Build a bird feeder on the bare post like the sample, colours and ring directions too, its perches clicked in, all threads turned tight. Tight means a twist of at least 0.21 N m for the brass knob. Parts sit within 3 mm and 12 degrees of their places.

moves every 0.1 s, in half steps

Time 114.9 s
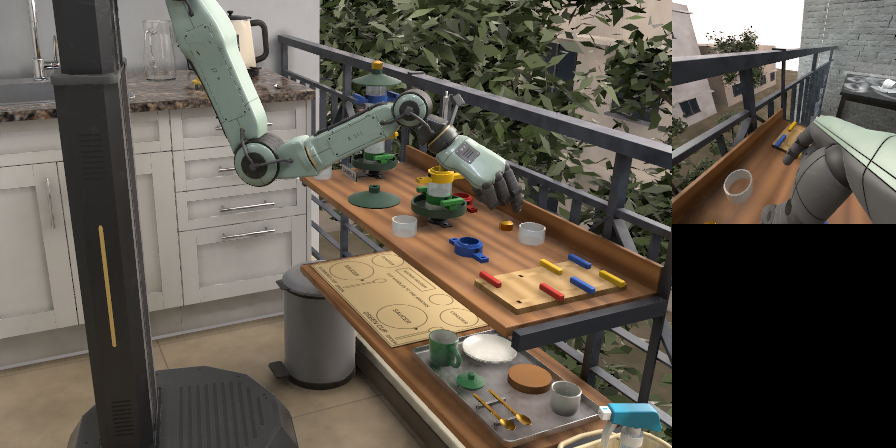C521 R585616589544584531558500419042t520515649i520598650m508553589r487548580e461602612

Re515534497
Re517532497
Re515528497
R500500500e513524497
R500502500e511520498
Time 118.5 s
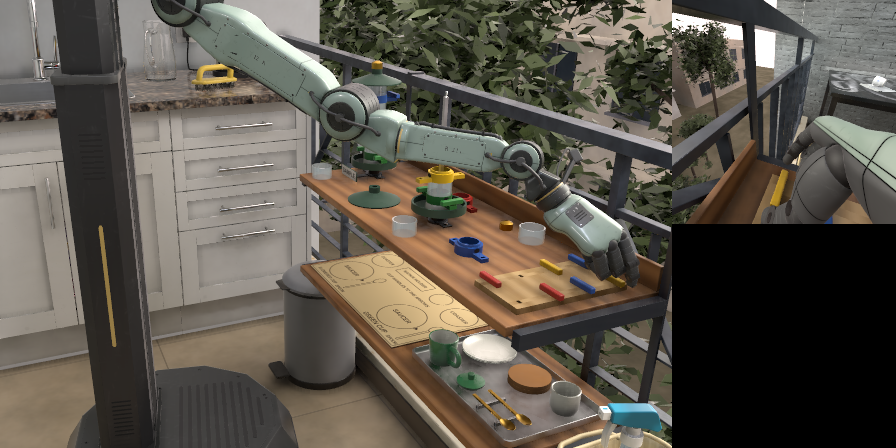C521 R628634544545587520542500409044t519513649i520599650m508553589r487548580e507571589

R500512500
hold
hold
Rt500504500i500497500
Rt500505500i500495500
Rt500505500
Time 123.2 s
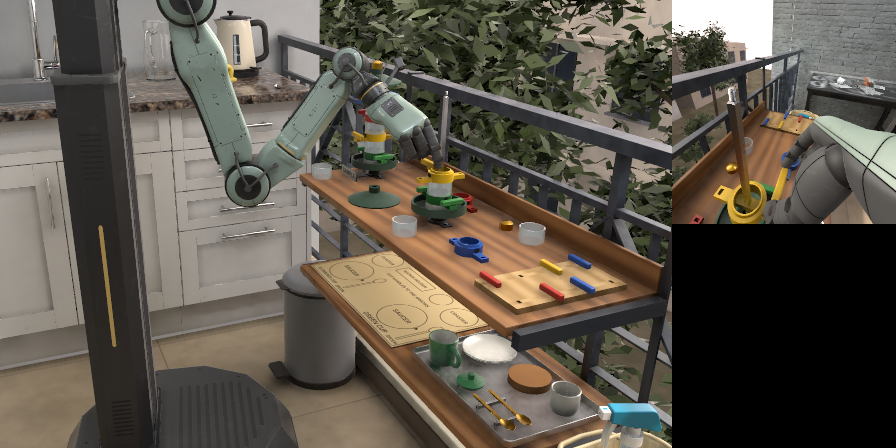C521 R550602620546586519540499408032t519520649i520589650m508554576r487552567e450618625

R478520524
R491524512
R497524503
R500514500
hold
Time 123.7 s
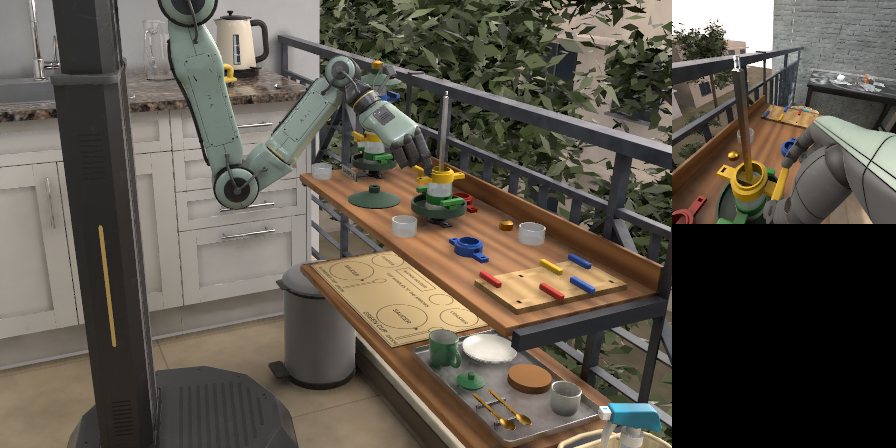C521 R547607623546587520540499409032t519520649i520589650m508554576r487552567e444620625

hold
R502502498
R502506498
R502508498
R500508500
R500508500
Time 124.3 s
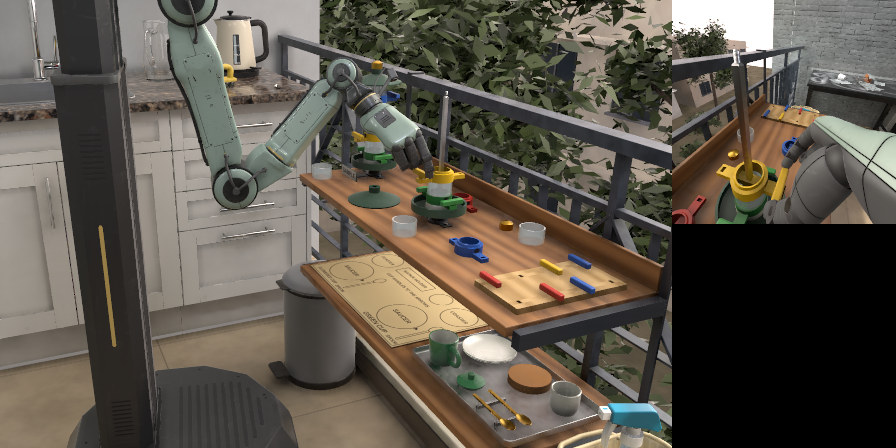C521 R547609623546587520541500409032t519520649i520589650m508554576r487552567e443620625

R500508500
R500506500
hold
hold
Rt501516498i502486498
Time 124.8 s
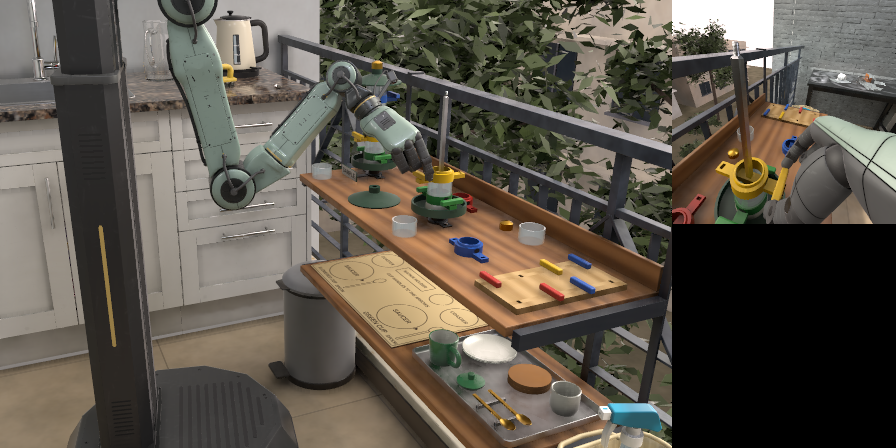C521 R547610623546587520540499409032t519520649i520589650m508554576r487552567e442620624

Rt500505499i500495499
Rt500499500i500501500
hold
Rt500499500
Ri500501500
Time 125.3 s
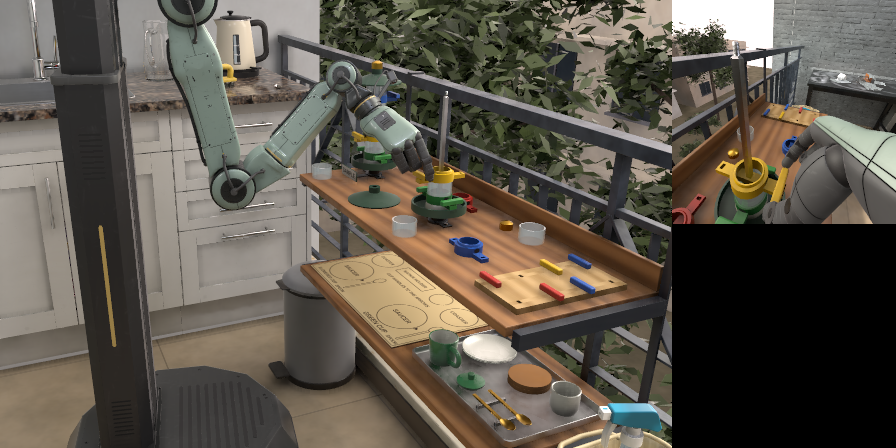C521 R547610623546587520541499409036t519518649i520591650m508554576r487552567e442620624

Rt500497500i500503500
Rt500494500i500508500m500499504r500498503
Rt500494500m500500507r500497507
Rt500497500m500500507r500497508
Rm500500507r500499507
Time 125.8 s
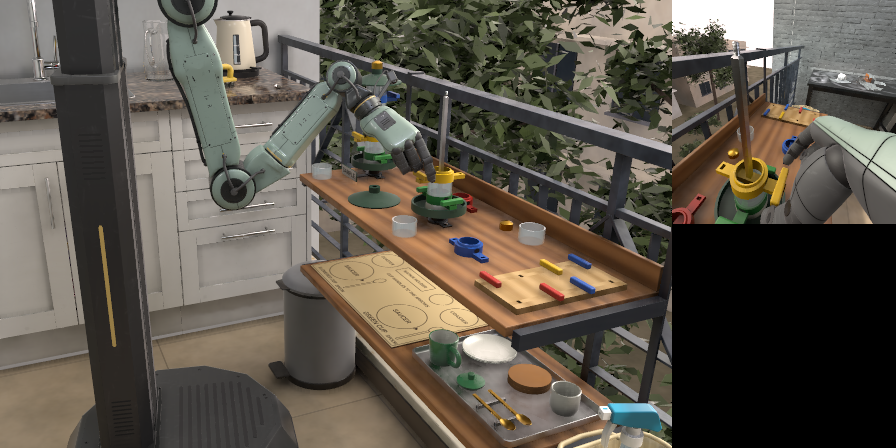C521 R547610623546587520541499409045t519512649i519599650m508554583r487549575e442620624

Rm500499506r500500505
R500498500m500499505
R500490500499500504500r500500502
R500482502496500507500
R500480502496500507500
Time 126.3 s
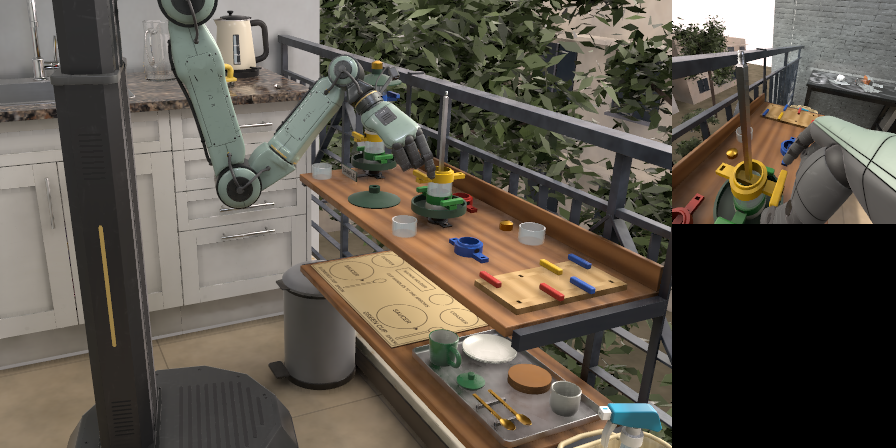C521 R547608623543589518541499409044t519512649i519599650m508552589r487549579e446619625

R500482502498500508500
R500490502
hold
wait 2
Rt500504500i500496500
Rt500508500i500493500
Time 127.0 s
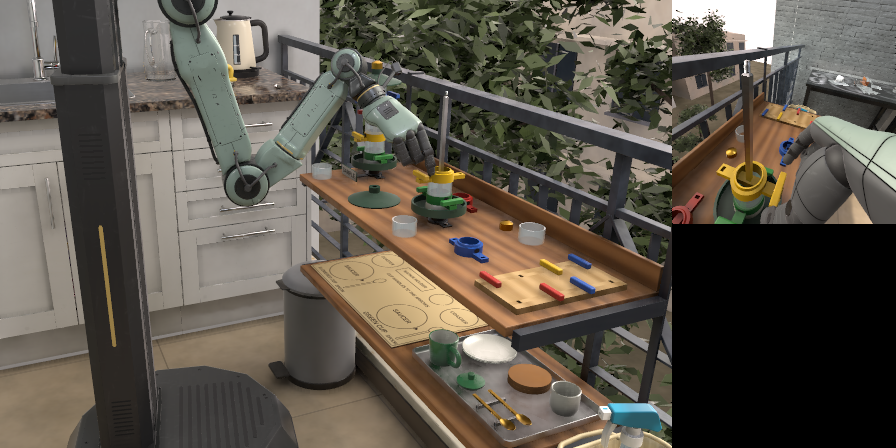C521 R547606624540590518540500409043t519513649i519598650m508552589r487549579e450618626

Rt500510500i500490500
Rt500511500i500489500
Rt500510500i500489500
Rt500510500i500495500
Rt500503500i500495500
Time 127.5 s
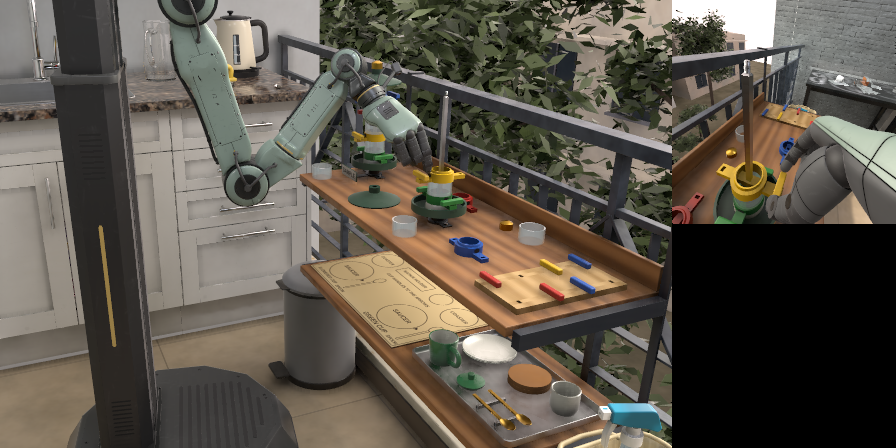C521 R547606624540590518540500409020t519528649i520583650m508552589r487549579e450618626

Rt500503500i500496500
Rt501504499i501494499
Rt502522494i503479494m500500498r500500498
Rt500501500i500499500m500500501r500500501
Rt500508498i501492498m500500499r500500499
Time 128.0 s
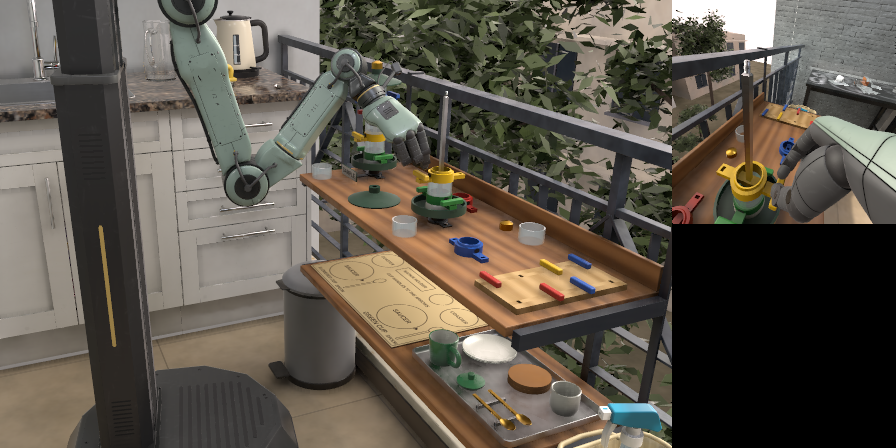C521 R547606624540590518540500409000t520543646i522569647m508552588r487549578e450618626

Rt499490503i498511503m500500501r500500501
hold
hold
hold
R500510500
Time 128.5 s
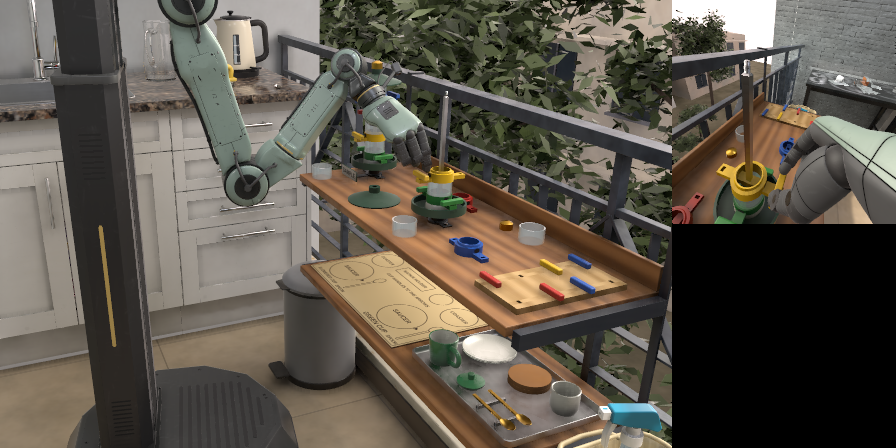C521 R547606624540590518540500409013t519533649i520579650m508552589r487549579e450618626

R500520500
R500524500
R500526500
R502534500
R504538501
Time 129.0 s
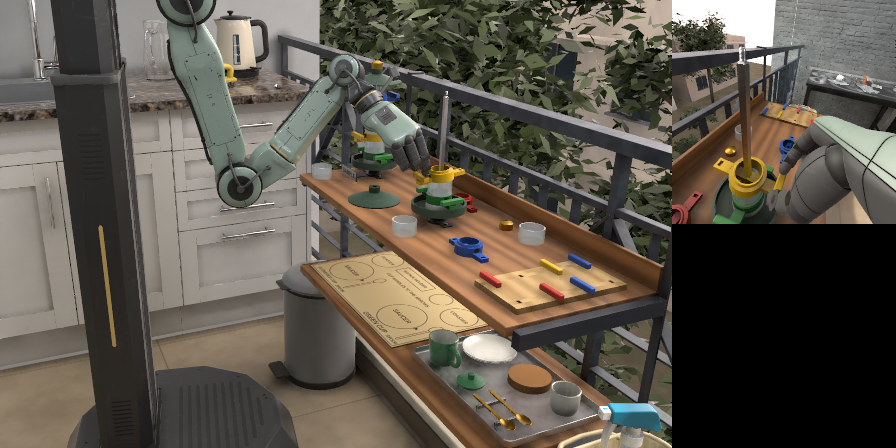C521 R546609623542589518540500409013t521533649i521578650m508552589r487549579e446619625

R503538503
R505536503t497498500i499504501
Rt496497500
Rt495497500i499505501
Rt494497501i498506502
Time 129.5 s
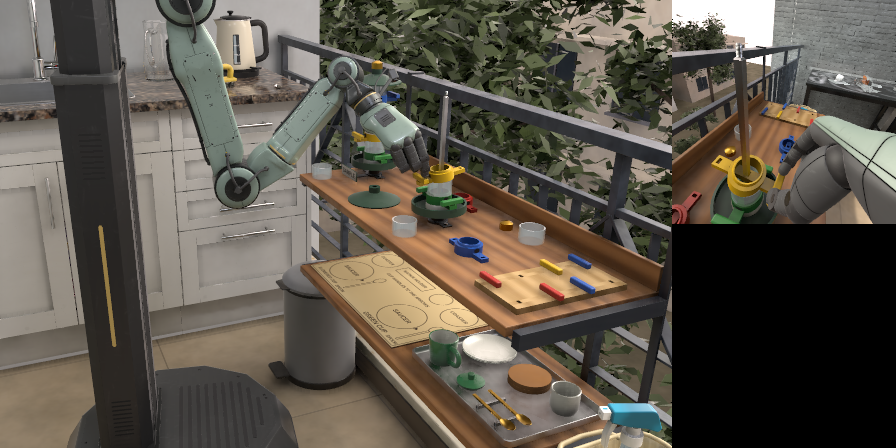C521 R546609623542589518540499408011t522534648i521577649m508552589r487549579e445619625

Rt496499501i499503501
Rt498507499i501494499m500500498r500500498
Rt499515496i502486496m500499496r500500496
Rt498512497i501489497
Rt498507498i500496499m500500496r500500497
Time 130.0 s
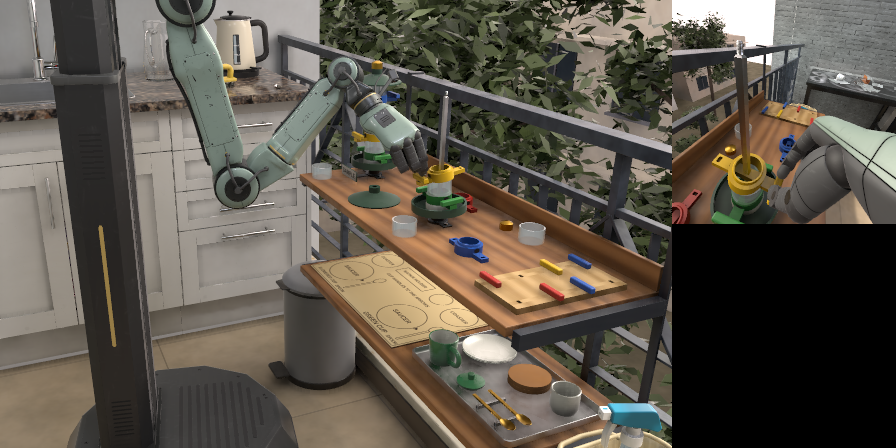C521 R546610624541589519541500409000t523540647i522566647m508552586r487549576e445620625

R508522500t497501501i499506502m500500498r500500498
R509506498t497491502i498515503m500500501r500500501
R509490498t496479502i497527504m500500503r500500504
R507478497t497473501i497531503m499501504r500500505
R507468497i498528501m499500503
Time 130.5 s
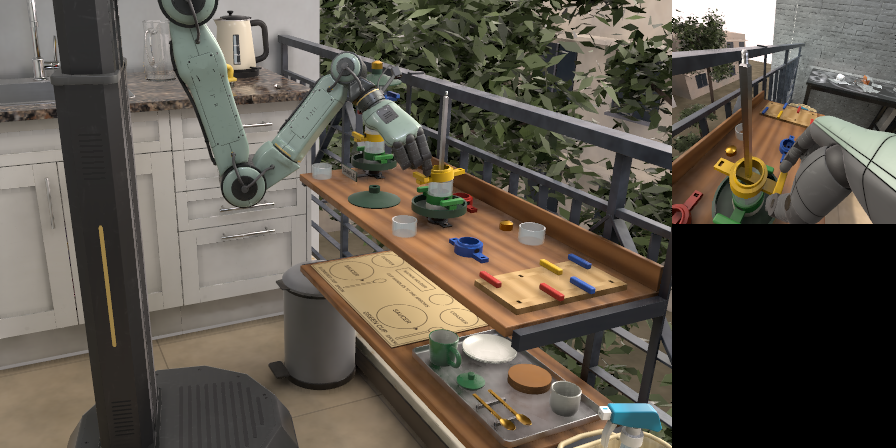C521 R547607623540590518540501409029t520523649i520589650m508552587r487549578e449619626

R513466486498500502500t500490500m500500503
R522474472497498503500i500503500
R538484455497498505500i500498500
R551490442496498507500
R560498431496498509500i500498500
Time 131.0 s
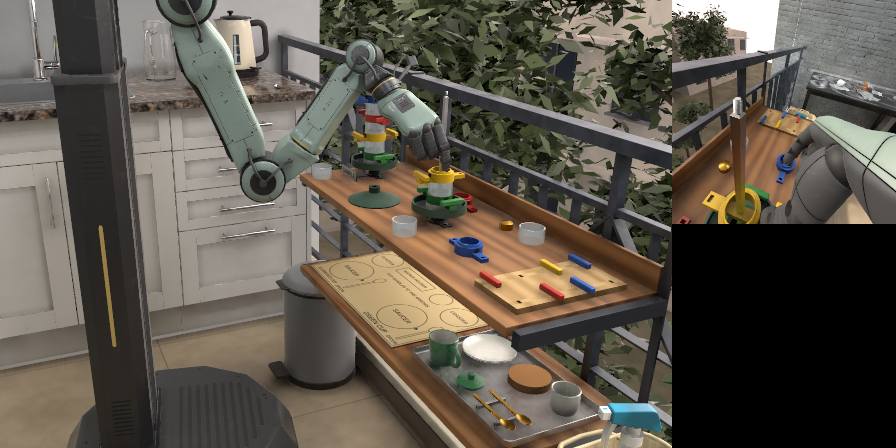C521 R555601614536592517542500409045t520513649i519600650m508552590r487549580e461615624

R563504424493498513500
R566508422493500515500
R568514421490500516500
R568518423490500520500
R567522424489502522500
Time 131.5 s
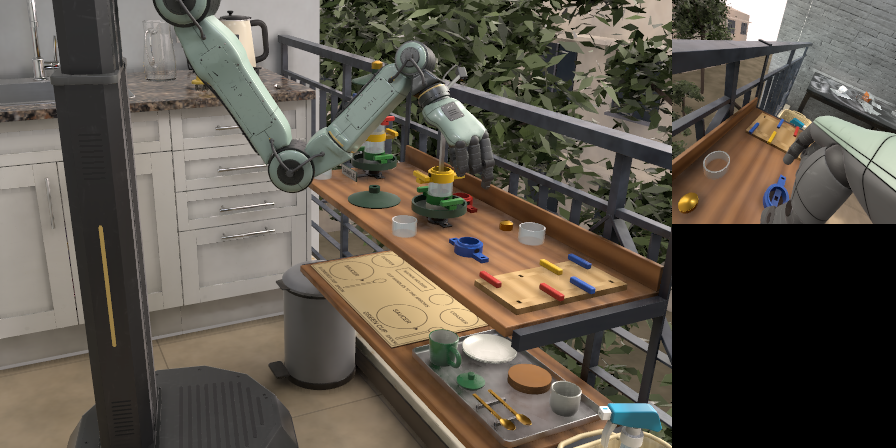C521 R572604592520597511543501410044t520513649i519599650m508552590r487549580e479606617

R567528424487502522500
R565532428488500520500
R561534433488500518500
R557534436490502516500
R551532443491502514500
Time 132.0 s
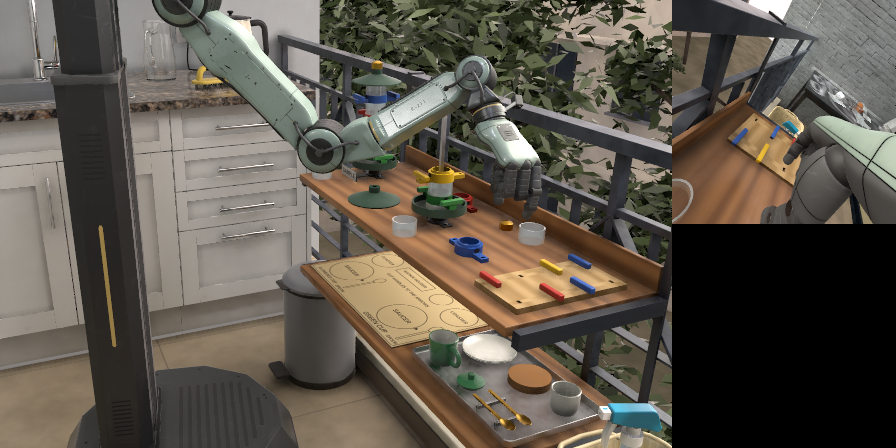C521 R589613572500600501542501409044t520513649i519599650m508552590r487549580e496592609

R548530449491500512500
R545530452491498512500
R542528458492500510500
R537524463494500509500
R529518469494500507500
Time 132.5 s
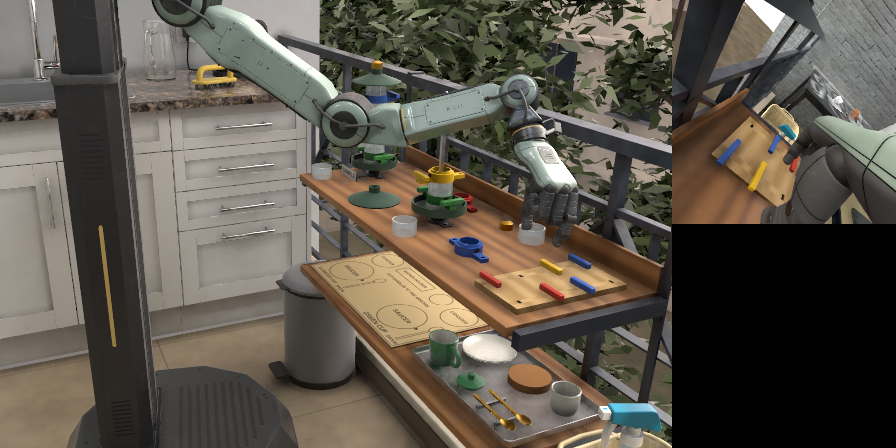C521 R600621559487599495542501409044t520513649i519599650m508552590r487549580e508577604

R522514476495500505500
R513508488
hold
hold
R505516503
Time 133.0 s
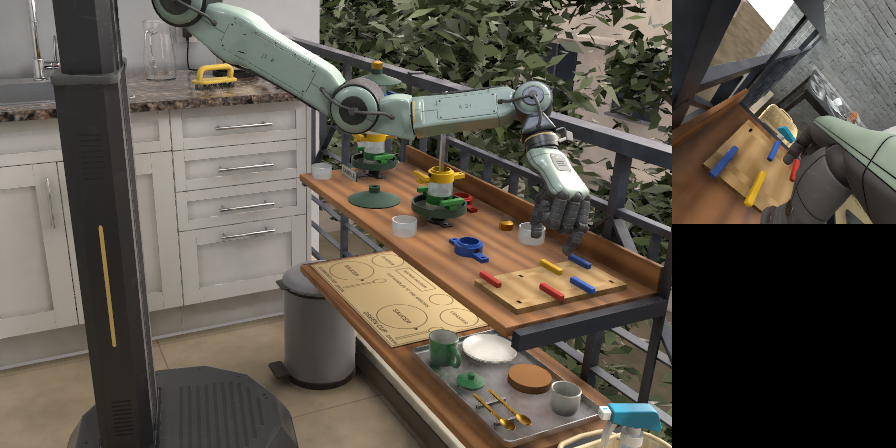C521 R603623556484598493542500409044t520513649i519599650m508552590r487549580e511571603

R507534504
R507544504
R507544504
R503534503
R502524502
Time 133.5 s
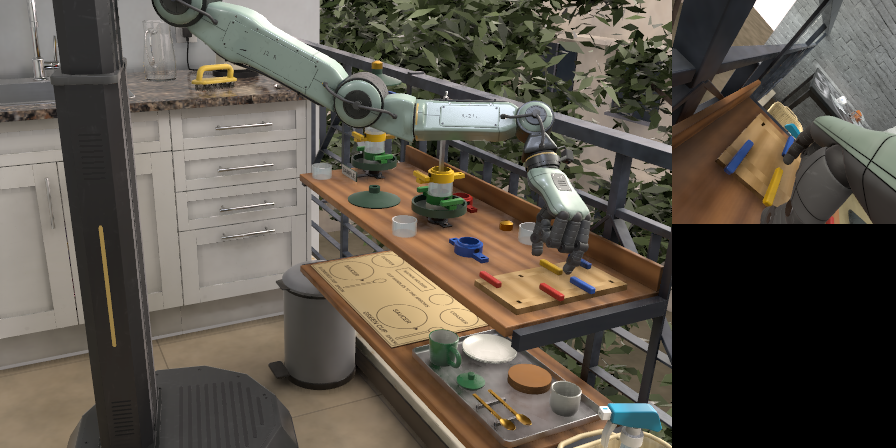C521 R605633557484598493542500409044t520513649i519599650m508552590r487549580e513568603

R500512500
hold
R500500500
hold
Rt500502500i500498500
Rt500505500i500495500
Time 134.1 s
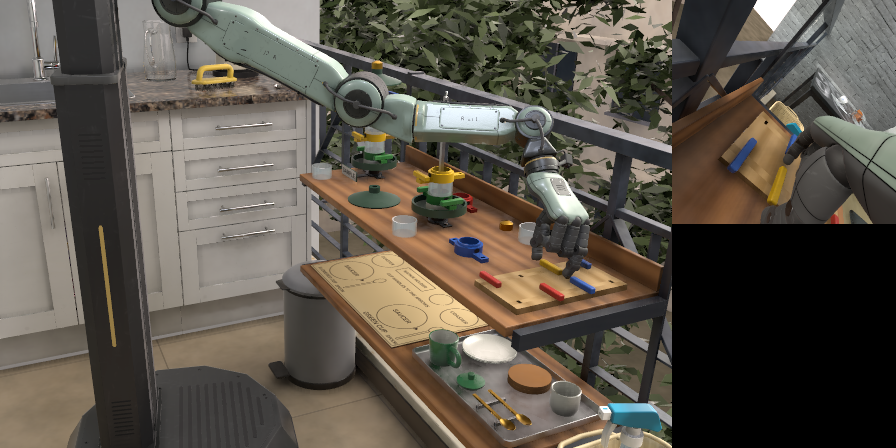C521 R605635557484599493542500409043t520513649i519598650m508552590r487549580e513568603

Rt500505500i500495500
Rt500505500i500495500
Rt500504500i500495500
Rt500504500i500495500
Rt500499500i500499500
Rt500506500i501494500m500500499r500500499
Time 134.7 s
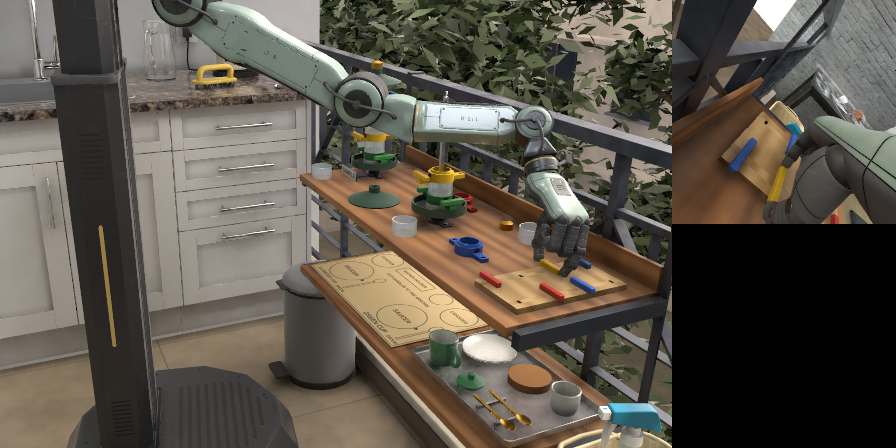C521 R605635557484599493542500409034t519519649i519592650m508552590r487549580e513568603

Rt501514498i502487498m500500496r500500496
Rt501520497i502482497
Rm500500496r500500496
Rt501520496i502480496m500500496r500500497
Rm500500496r500500497
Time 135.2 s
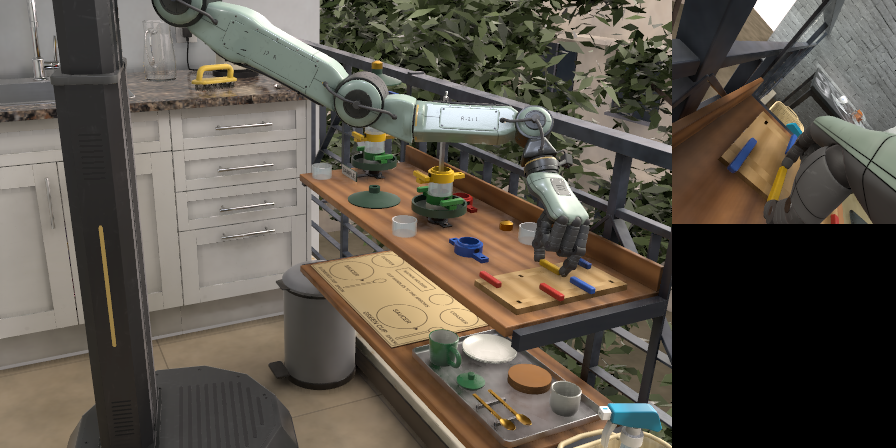C521 R605635557484599493542500409031t519521649i519590650m508552584r487549574e513568603

Rm500500496r500501497
Rm500500496r500501497
R500498500
R500490500t501520497m500500496r500501497
R500480500
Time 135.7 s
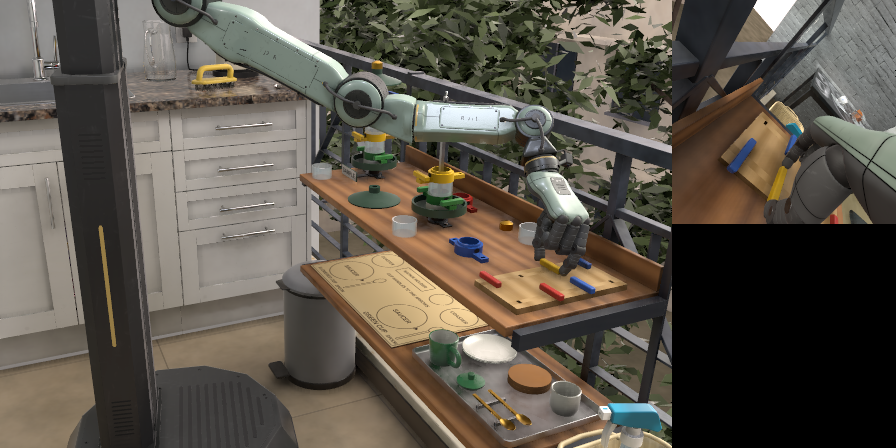C521 R605634557484599493542500409031t519521648i519590650m508552578r487550570e513568603

R498474502
R493476503m500502499r500501498
R483480511500498502500
R473484521
R470480536500500500500
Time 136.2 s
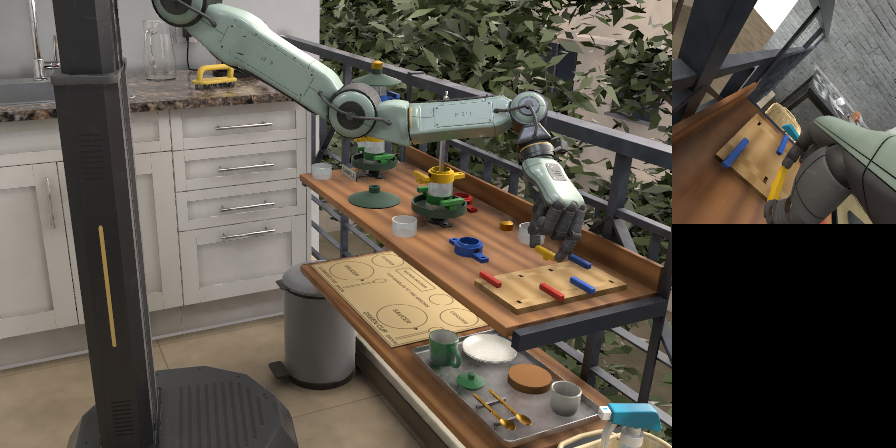C521 R602628559484598492543500410032t519521649i519590650m508554576r487552567e509575605

R473474547
R476474552
R478476546
R482482537
R488488526
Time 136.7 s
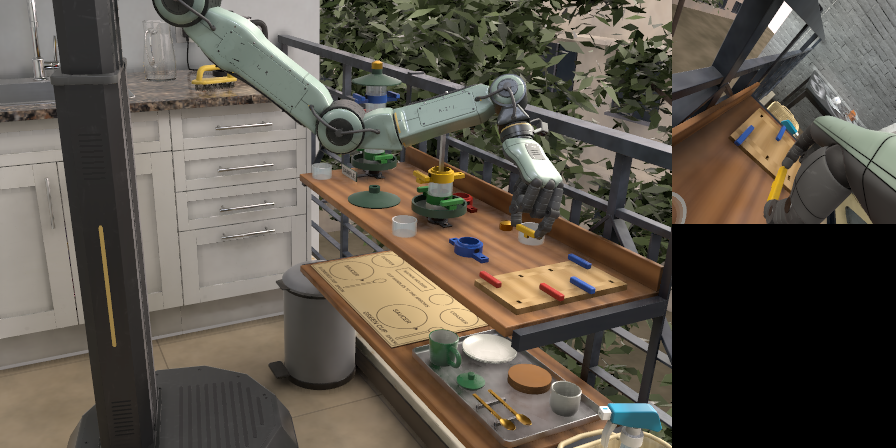C521 R595621571485599492542499409032t519521649i519590650m508554576r487552567e504584611

R495494513
hold
hold
R500500500
hold
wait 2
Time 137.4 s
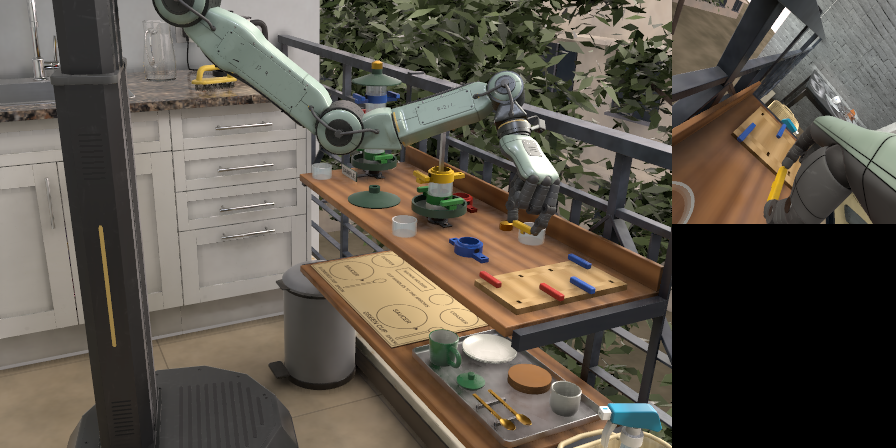C521 R594621573484598493542500409032t519521649i519590650m508554576r487552567e503584612

Re500492500
Re498486502
R500502500e498484502
Re496482501
Re496478501
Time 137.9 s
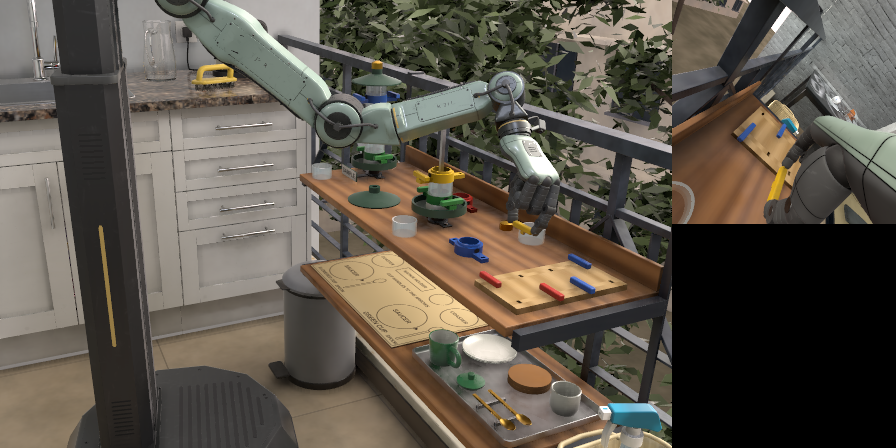C521 R594621573484598493542500409032t519521649i519590650m508554576r487552567e503581612

Re496476501
Re496474501
Re496470501
Re496466501
Re496464501
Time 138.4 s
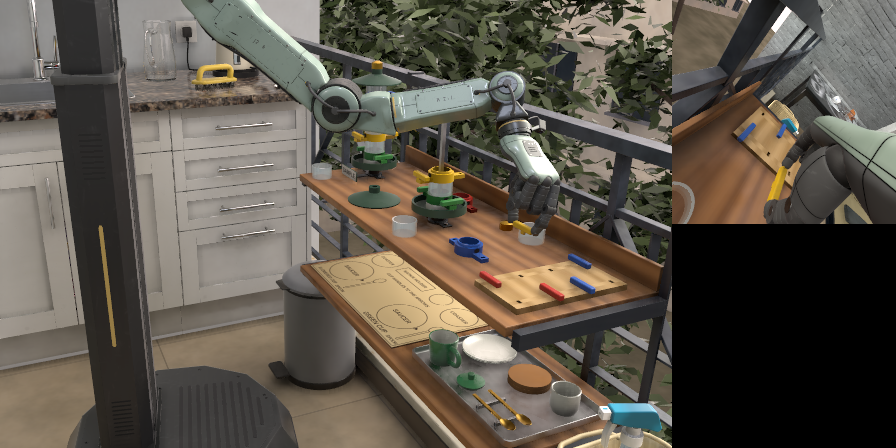C521 R594621573484598493542500409032t519521649i519590650m508554576r487552567e502572612

Re496462501
Re498460502
Re498460500
Re500460500
Re500458500
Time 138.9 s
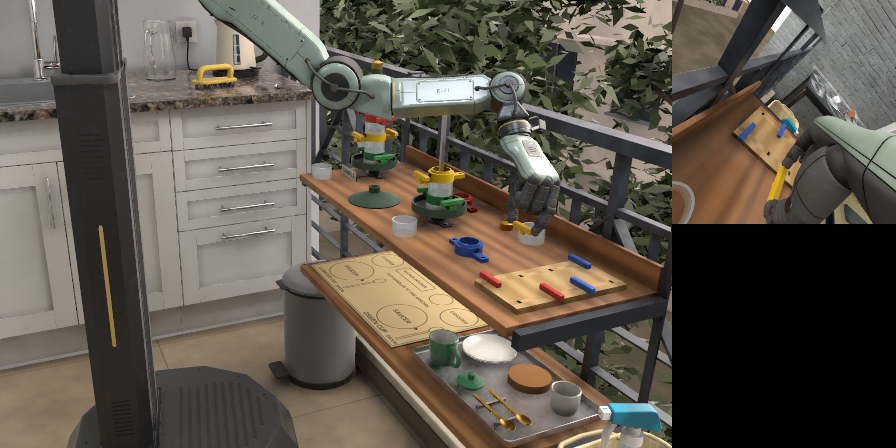C521 R594621573484598493542500409032t519521649i519590650m508554576r487552567e501561612

Re502456500
Re504454501
Re506452499
Re506452499
Re508456500
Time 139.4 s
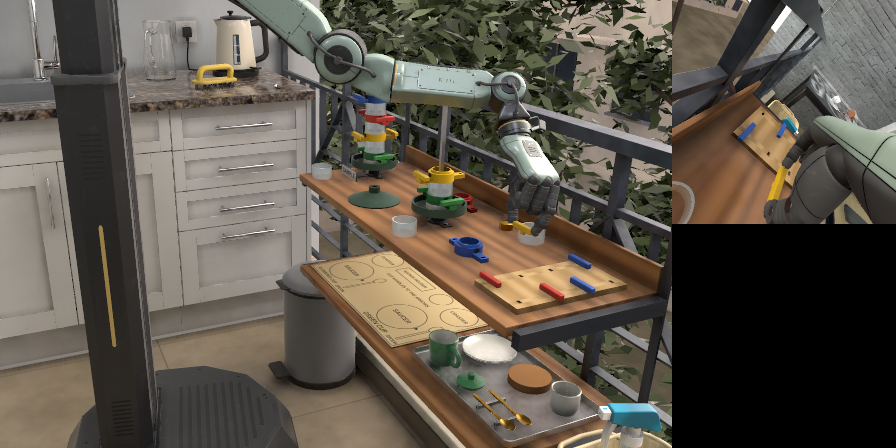C521 R594621573484598493542500409032t519521649i519590650m508554576r487552567e503548612

R500498500e508460500
Re508464500
Re508466500
Re508470500
Re508474500
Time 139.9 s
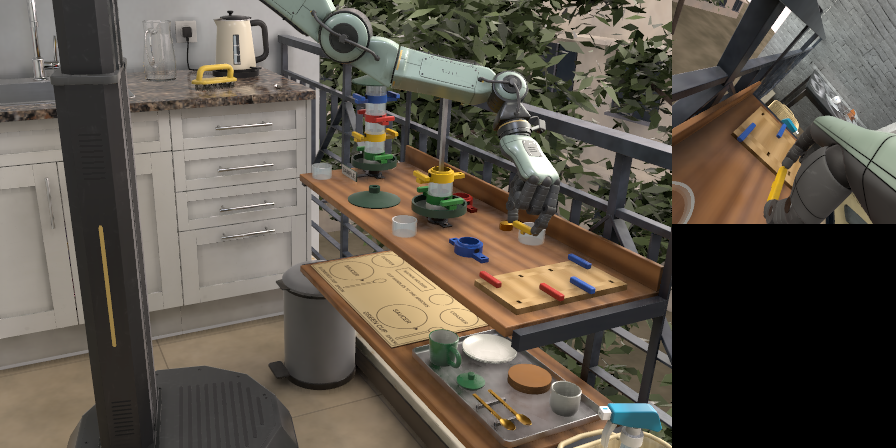C521 R594621573484598493542500409032t519521649i519590650m508554576r487552567e505537612

R500498500
Re504490501
hold
hold
hold
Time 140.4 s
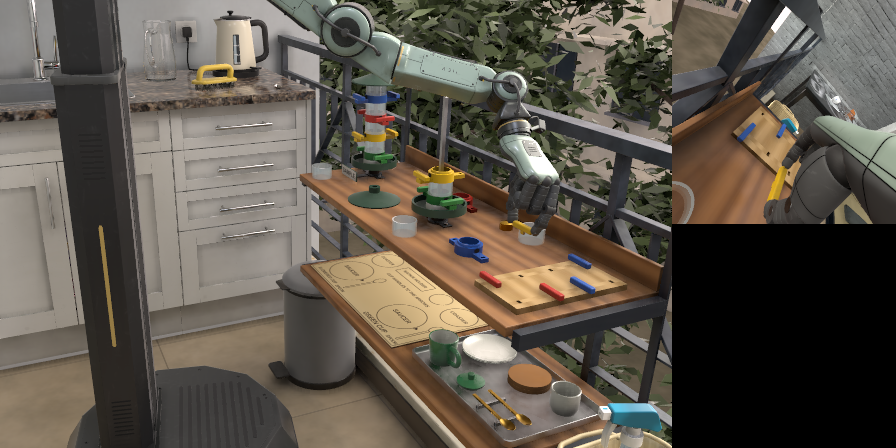C521 R594621573484598493542500409032t519521649i519590650m508554576r487552567e506534612

R500496502
R497484514500502500500
R496470528
R491456541
R485446550
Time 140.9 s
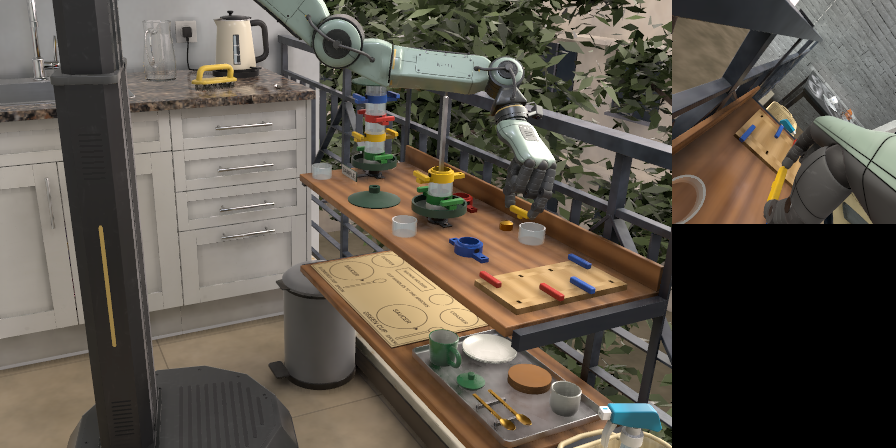C521 R593613580485599493541500409032t519521649i519590650m508554576r487552567e501540615

R484444566500502500500
R483444580
R482454592
R481468598
R478482602502502502500
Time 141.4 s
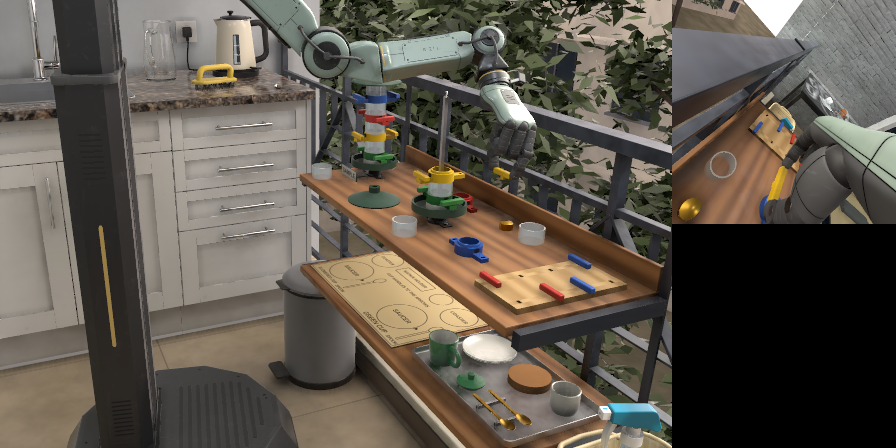C521 R588601603485599493541499409032t519521649i519590650m508554576r487552567e495547625

R472492602
R466498599
R459498594
R456502583
R457504568
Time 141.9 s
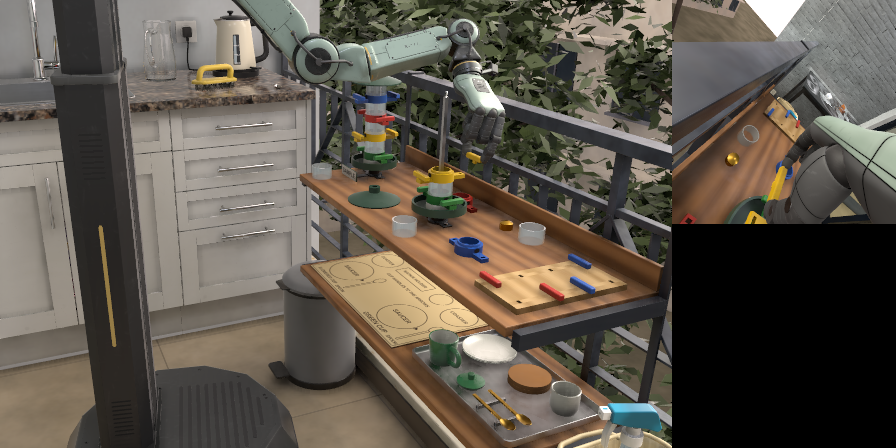C521 R577600629485599493540500408032t519521649i519590650m508554576r487552567e488552636

R463512547
R475520529
R487528514
R495530505
R500518502
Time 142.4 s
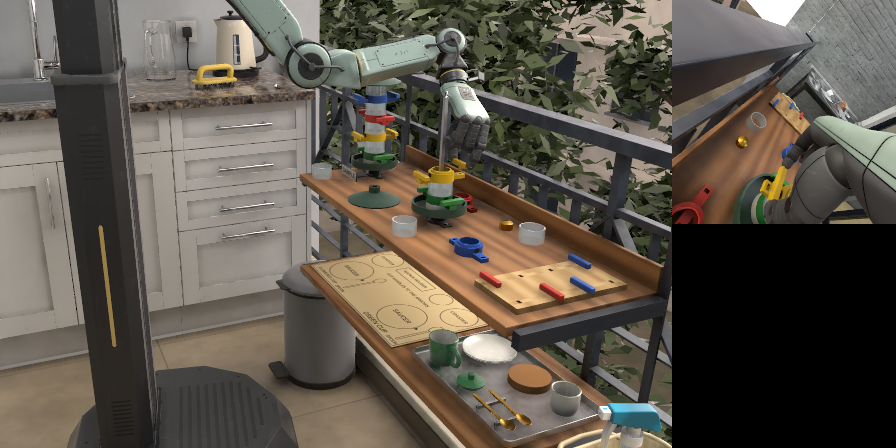C521 R572607634484598493540500408032t519521649i519590650m508554576r487552567e483555639

hold
hold
hold
R500500498
hold
R500500498
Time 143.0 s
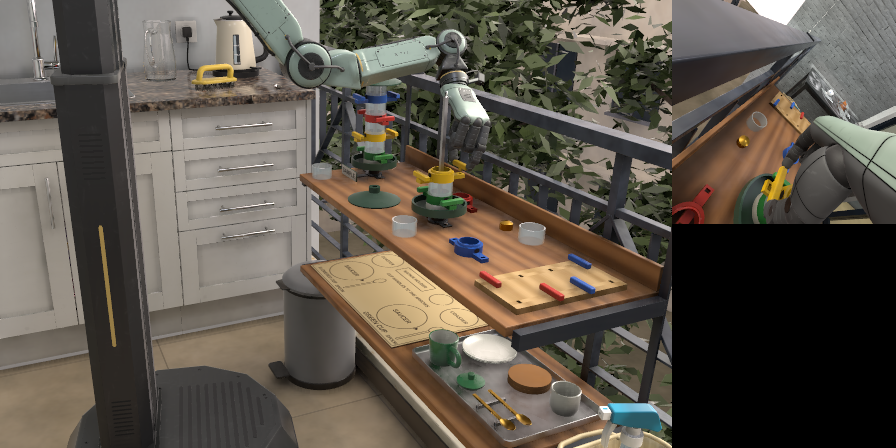C521 R572607634484599493540500408032t519521649i519590650m508554576r487552567e483555639

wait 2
R500502500
R500506500500498500500
R500506500t500520496
R500506500
R500506500
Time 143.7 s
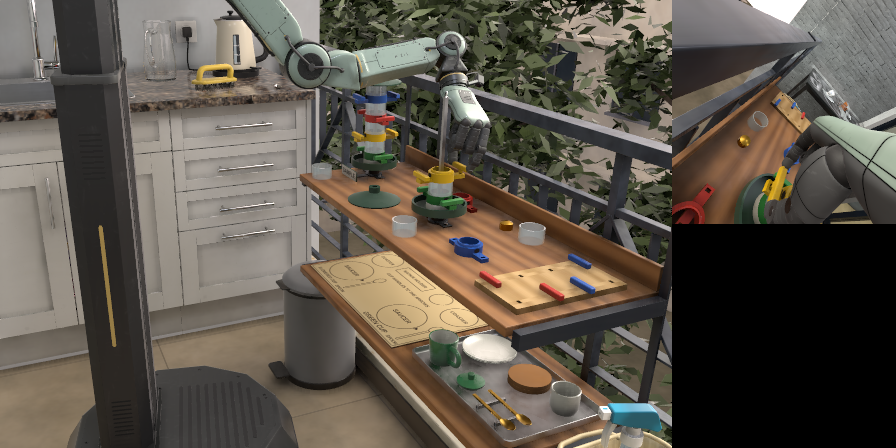C521 R572608634484599493541500409032t519521648i519590650m508554576r487552567e483555639

R500508500
R498508500
R498510500
hold
hold
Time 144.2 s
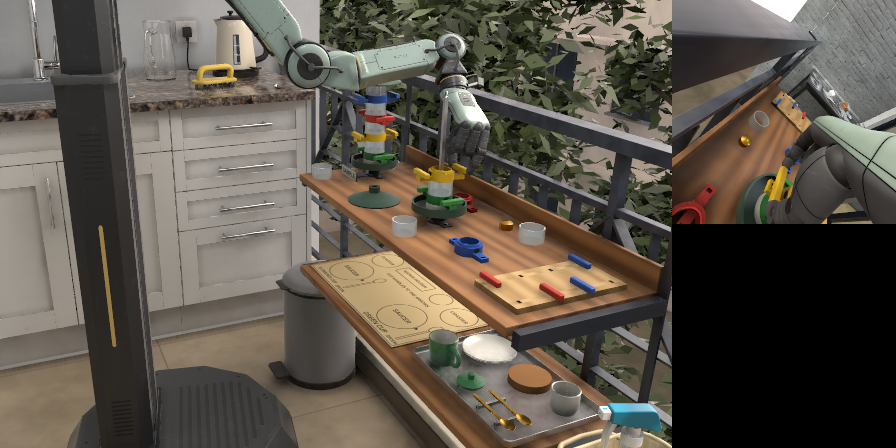C521 R572609634485599493541500409032t518521648i519590650m508554576r487552567e483555639

R498502502
R497498503
R496500501
R496500499
R499500496
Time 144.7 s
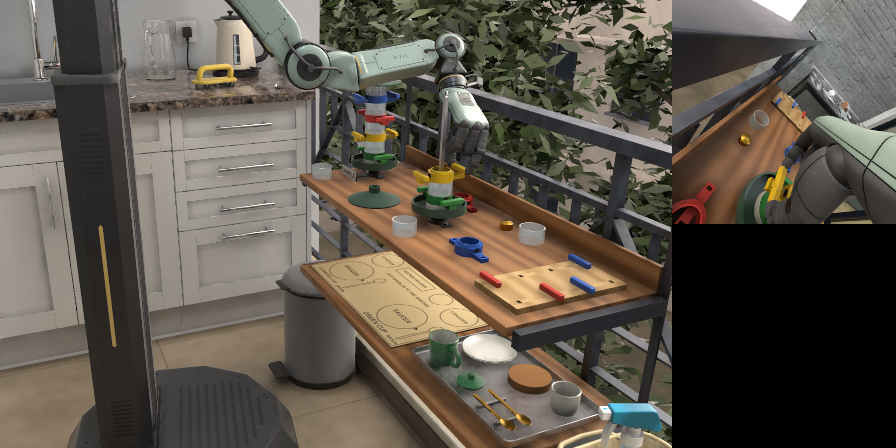C521 R572609634484599493541500409032t518521648i519590650m508554576r487552567e482555639

R501500494
R503500497
R504498499
R504498501t502520497
R502500502
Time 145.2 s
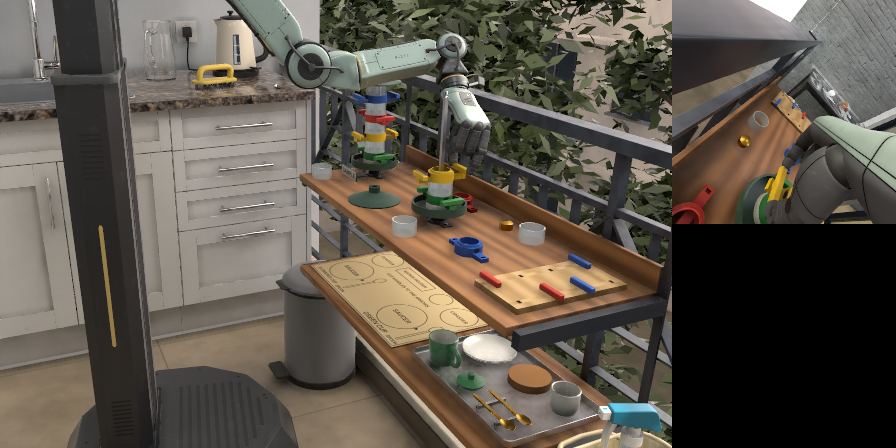C521 R573609634484599493541500409032t518521648i519590650m508554576r487552567e483555638

R501500504
R499500506
R497498503
R496500501
hold
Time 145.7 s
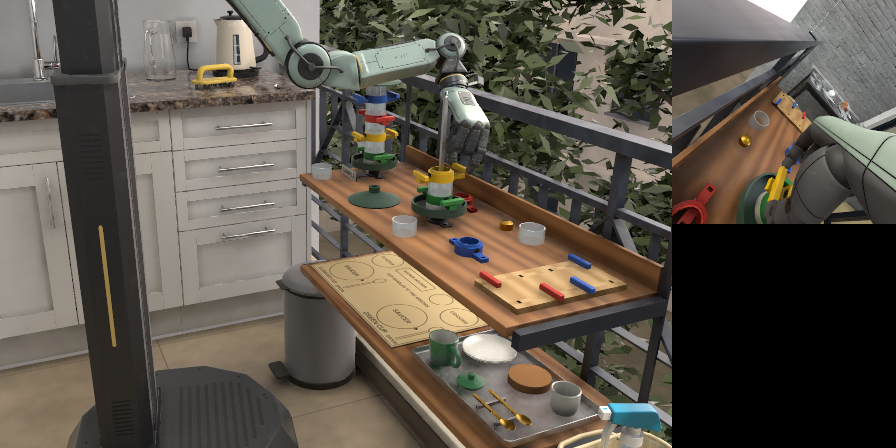C521 R572609635484599493541500409032t519521649i519590650m508554576r487552567e483555639

R501502496
R501502496
R500504498
R500504500
R500504500
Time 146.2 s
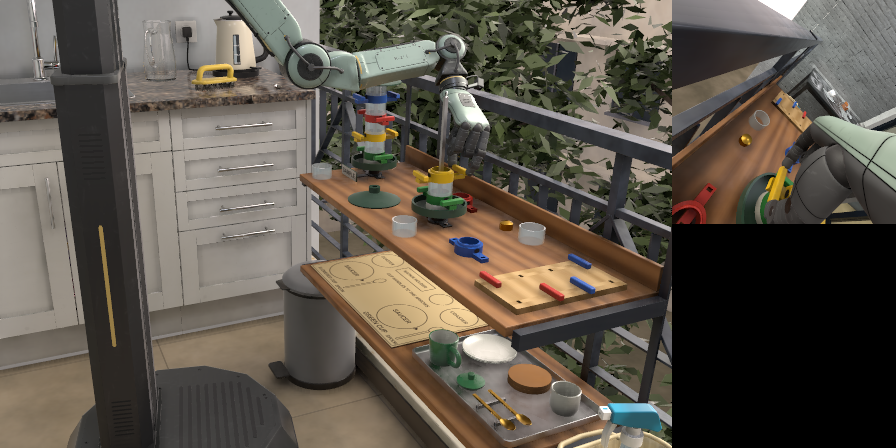C521 R572610634484599493541500409032t519521649i519590650m508554576r487552567e483555639

hold
hold
hold
hold
hold
R498500502
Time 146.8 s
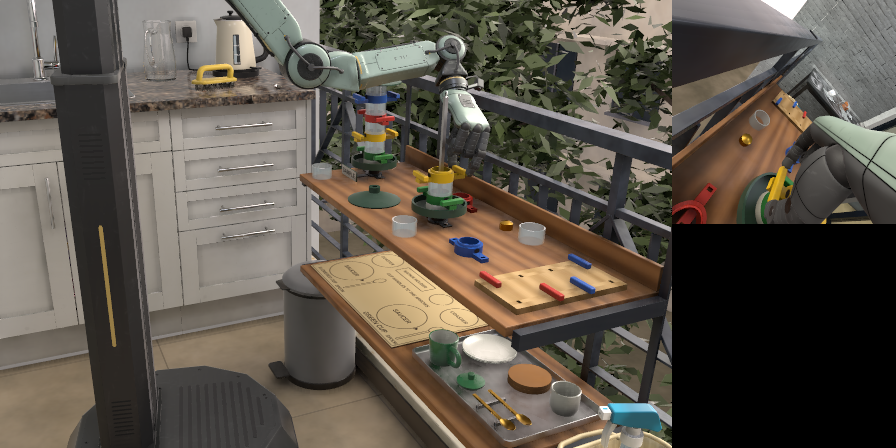C521 R572610634484599493541500409032t519521649i519590650m508554576r487552567e483555639

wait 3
Rt501510499i501490499
Rt499500500i500499500
Rt500499500i500501500
R500500500
Rt500499500i500501500
